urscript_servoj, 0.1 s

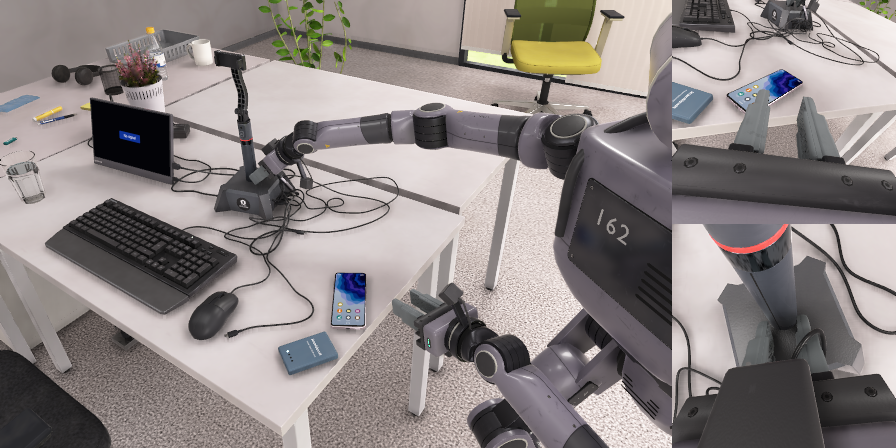R joints 64 67 -69 40 -121 38 -146, 516 -786 83, 48 -56 -67, -75 -67 2, 26. L joints 44 7 -77 98 -151 24 16, 373 -208 99, 26 -94 -22, -96 -26 0, 30. Torso joints 281. Camera 692 398 752, -25 -78 -58, -95 33 -3
servoj([1.1212, 1.1669, -1.1960, 0.7046, -2.1059, 0.6623, -2.5446]) # right
rq_move(184) # right
servoj([0.7722, 0.1203, -1.3383, 1.7027, -2.6269, 0.4125, 0.2794]) # left
rq_move(172) # left
set_torso([0.281])

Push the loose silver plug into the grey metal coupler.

servoj([1.0999, 1.1556, -1.2067, 0.6878, -2.1905, 0.5731, -2.4486]) # right
rq_move(185) # right
